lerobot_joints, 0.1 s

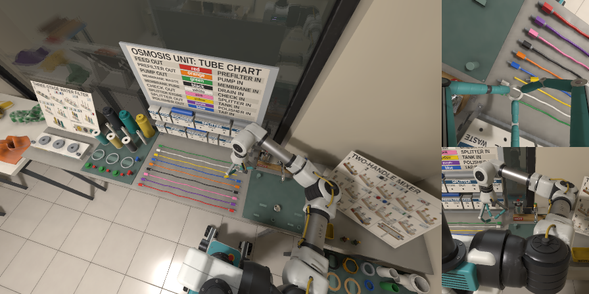R joints 85 14 -78 89 -99 99 158, 493 81 64, 0 1 -100, -9 100 1, 26, tips 0 -18 166, 17 9 167, -18 9 167. Torso joints 311. Base. Camera 99 22 974, 47 19 -86, 36 -93 0
{"j1.pos": 85.1, "j2.pos": 14.2, "j3.pos": -77.8, "j4.pos": 88.8, "j5.pos": -99.2, "j6.pos": 99.3, "j7.pos": 158.0, "grip.pos": 15, "thumb_x.pos": 0.0, "thumb_y.pos": -18.5, "thumb_z.pos": 165.6, "index_x.pos": 16.7, "index_y.pos": 9.4, "index_z.pos": 166.8, "middle_x.pos": -17.7, "middle_y.pos": 9.5, "middle_z.pos": 166.6, "t1.pos": 310.6, "forward.pos": 0.0, "left.pos": 0.0, "turn_left.pos": 0.0}

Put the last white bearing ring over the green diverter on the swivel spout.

{"j1.pos": 86.4, "j2.pos": 22.1, "j3.pos": -76.1, "j4.pos": 91.6, "j5.pos": -96.8, "j6.pos": 101.2, "j7.pos": 153.0, "grip.pos": 6, "thumb_x.pos": 0.0, "thumb_y.pos": -9.5, "thumb_z.pos": 160.8, "index_x.pos": 3.7, "index_y.pos": 2.4, "index_z.pos": 159.8, "middle_x.pos": -4.6, "middle_y.pos": 2.5, "middle_z.pos": 159.7, "t1.pos": 310.6, "forward.pos": 0.0, "left.pos": 0.1, "turn_left.pos": 0.0}
